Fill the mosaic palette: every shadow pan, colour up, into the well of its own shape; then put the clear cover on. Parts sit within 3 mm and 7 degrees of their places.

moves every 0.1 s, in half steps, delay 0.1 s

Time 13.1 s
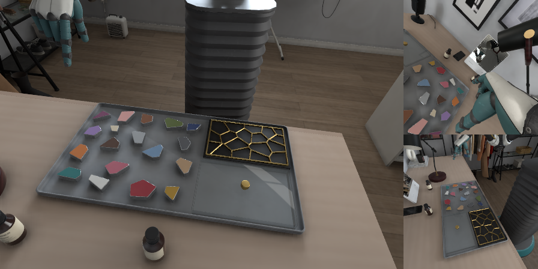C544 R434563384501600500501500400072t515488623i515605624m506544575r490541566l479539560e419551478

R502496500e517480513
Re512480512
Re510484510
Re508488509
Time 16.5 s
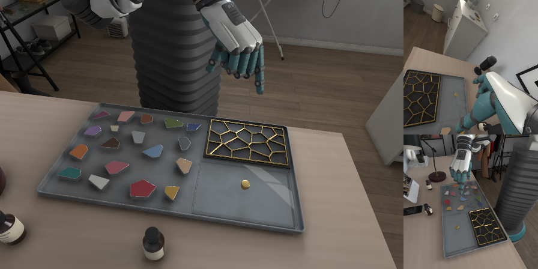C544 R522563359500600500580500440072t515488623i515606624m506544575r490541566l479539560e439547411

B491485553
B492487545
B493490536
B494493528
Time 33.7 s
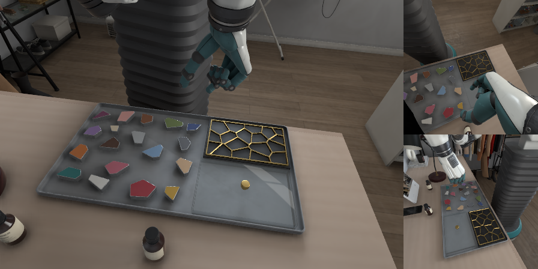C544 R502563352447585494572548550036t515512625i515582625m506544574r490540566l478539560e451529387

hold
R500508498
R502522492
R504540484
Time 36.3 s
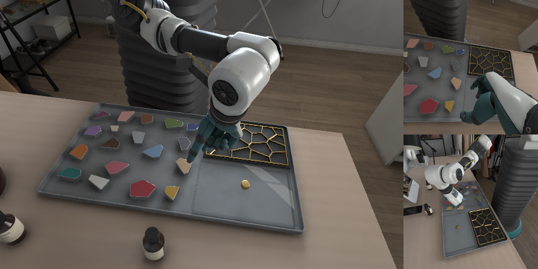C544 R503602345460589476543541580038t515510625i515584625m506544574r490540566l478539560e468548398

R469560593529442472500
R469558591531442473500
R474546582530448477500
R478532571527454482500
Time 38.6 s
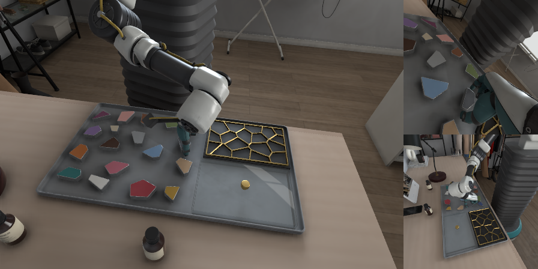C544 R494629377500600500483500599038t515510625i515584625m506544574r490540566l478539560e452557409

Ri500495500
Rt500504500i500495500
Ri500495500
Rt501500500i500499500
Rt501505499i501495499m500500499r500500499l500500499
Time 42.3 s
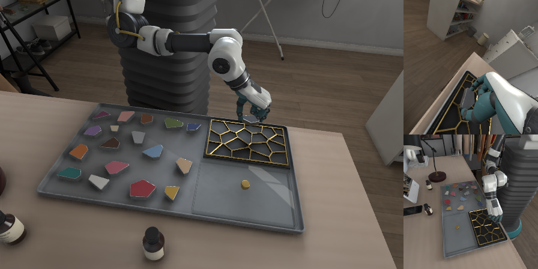C544 R546619394500600500599500488030t515516624i515576625m506545563r490543556l478542551e453572435

R518518509500518500500
R509512504
hold
hold
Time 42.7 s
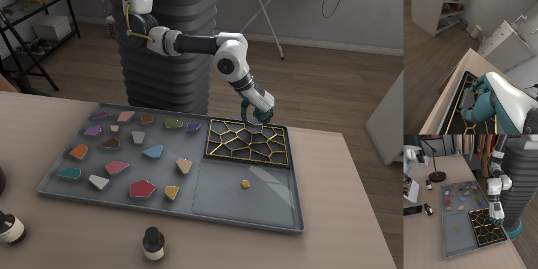C544 R549622396500600500597500477030t515516624i515576625m506545563r490543556l478542551e458575443

hold
R502506500498502500500
R504514501498504501500
R504518501
R503516503
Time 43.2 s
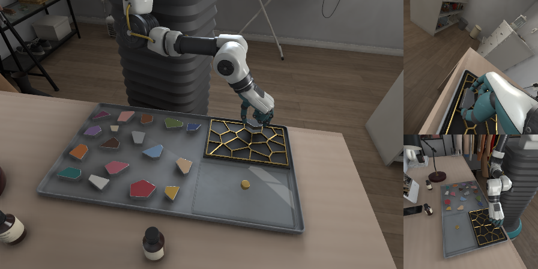C544 R549623395500600499597500476030t515516624i515576625m506545563r490543556l478542551e459575444

R500510502500500500500
R500506502
R500502500
R500502500t501510499i501491499
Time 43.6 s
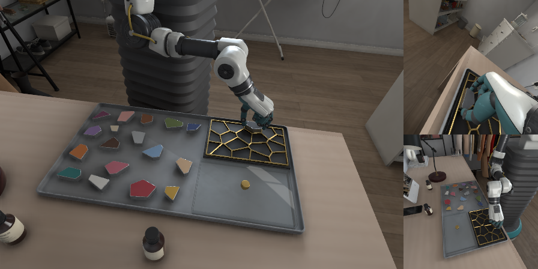C544 R549626395500600500597500475030t515516624i515576625m506545563r490543556l478542551e460575444

Rt500503500i500497500
Rt500499500i500501500
R501498502t500497500i500503500
Rt500496500i500504500
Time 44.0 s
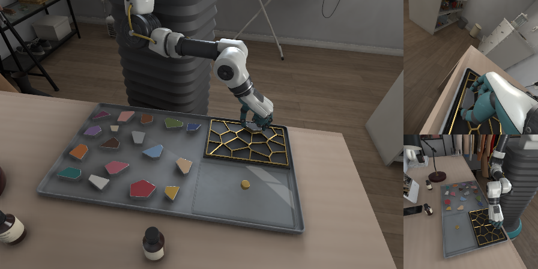C544 R549627395500600500597500475032t515514624i515578625m506545563r490543556l478542551e460575444

hold
Rt500499500m500499502r500499502l500499501
Rm500499506r500498504l500499503
Rm500498507r500499503l501498506
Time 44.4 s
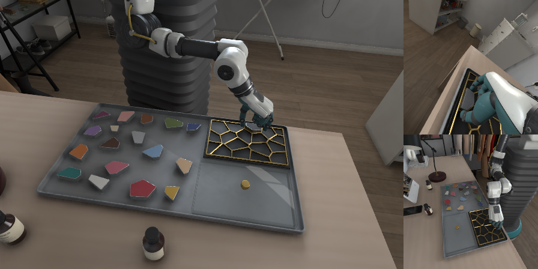C544 R549627395500600500597500475036t515511624i515581625m506544564r490542557l478541551e460575444

Ri500501500m500499507r500499506
Rm500500505l500499502
Rl500500502
Rm500501502r500500502
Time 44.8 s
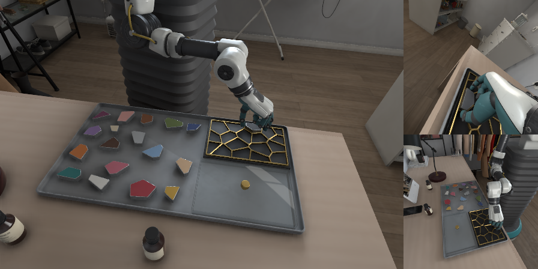C544 R549627395500600500597500475036t515511624i515582625m506543573r490541563l478539556e460575444

Rr500500502
R500494502m500500501l500500502
R500488502r500500502
R500480502
R502474500l501500501
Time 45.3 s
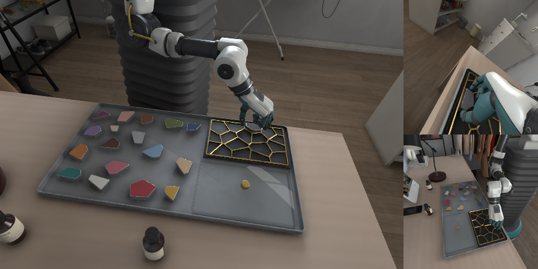C544 R549626395500600500597500475036t515511624i515582625m506544574r490541566l478539559e460575444

R493472502500504500500t500504500i500496500r500499500l501500500
R479468503500514500500t501508500i501492500m500500497r500500498l501500498
R455472505500528500500t500501500i500499500m501500500r500499500l500499500
R436474509500540500500t500498500i500503500m500500501l500500501
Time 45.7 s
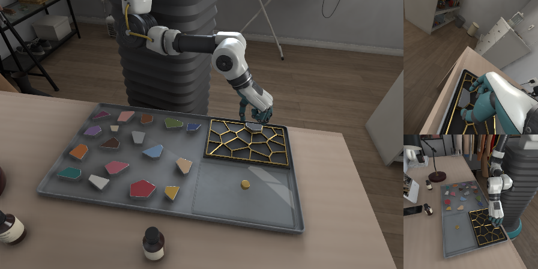C544 R547620395500600500595500470029t515516624i516576625m506544573r490540565l479539558e457575444

R417482510500548500500r500500501
R407486510500556500500
R401492511500562500500
R398494512500564500500
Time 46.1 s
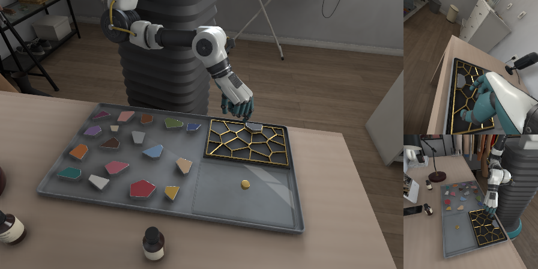C544 R530617397500600500580500440034t515513624i515581625m506544575r490540566l479539560e444574450

R398498512500562500500
R399498510500562502500
R399498510500564502500
R401498509500564502500
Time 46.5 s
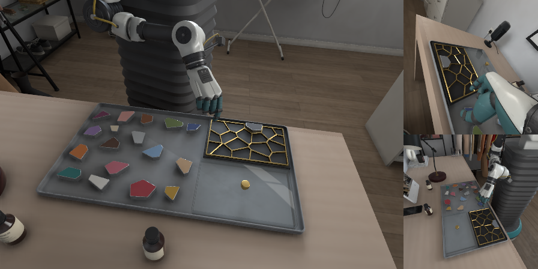C544 R510617399500600500548500412034t515513624i515581625m506544575r490540566l479539560e429570458

R399500510500564500500
R399500510500564500500
R399500510500562500500
R401498509500562502500
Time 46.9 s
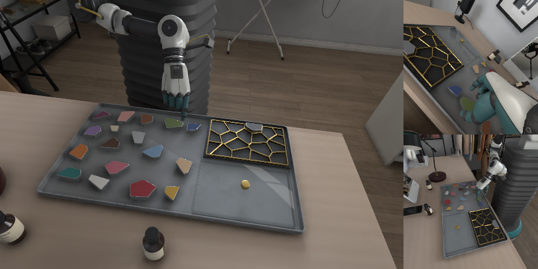C544 R489617401501600500507500400034t515513624i515581625m506544575r490540566l479539560e418564463

R405500508500560502500
R416506508500554502500
R428516507500546500500
R443526507500536500500
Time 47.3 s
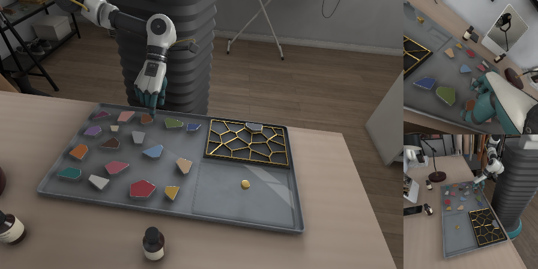C544 R471618402500600500469500405034t515513624i515581625m506544575r490540566l479539560e409557463

R462530505500526500500
R476526504501516502500
R489518503501508502500
hold
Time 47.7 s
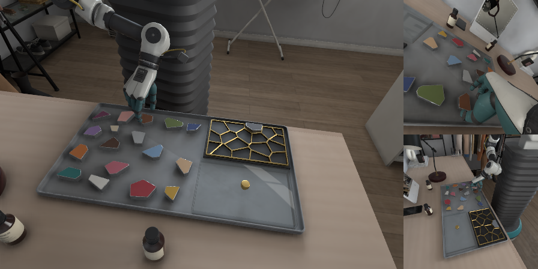C544 R463624403500600500454500411034t515513624i515581625m506544575r490540566l479539560e406555462

R502502500500502500500
hold
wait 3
R504496501
R504496499
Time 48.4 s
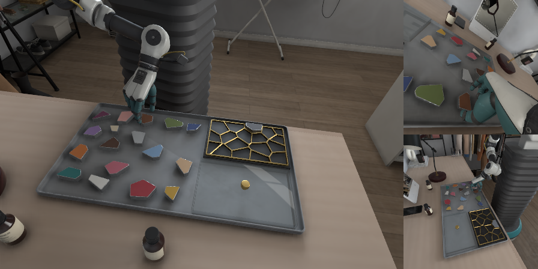C544 R463624403500600500453500412034t515513624i515581625m506544575r490540566l479539560e407555462

R504498499
hold
hold
hold
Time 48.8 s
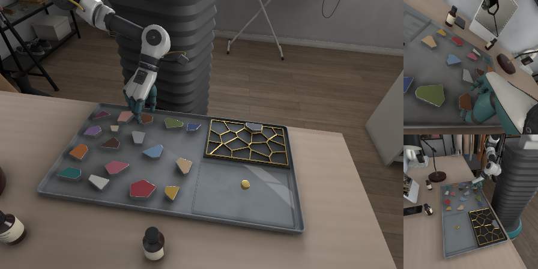C544 R463624402500600500453500412034t515513624i515581625m506544575r490540566l479539560e407555462

R501508504500498500500
R499516506
R499520506
R500516502
R502510500
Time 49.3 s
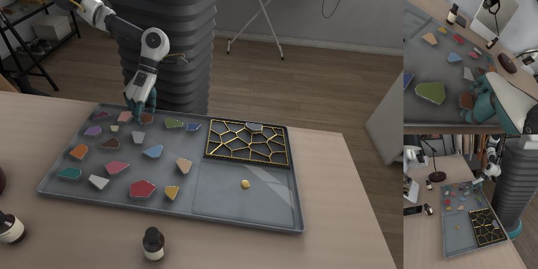C544 R463627403500600500454500411034t515513624i515581625m506544575r490540566l479539560e407556463

R502504500
hold
R504498501
Rt500506500i500495500
hold
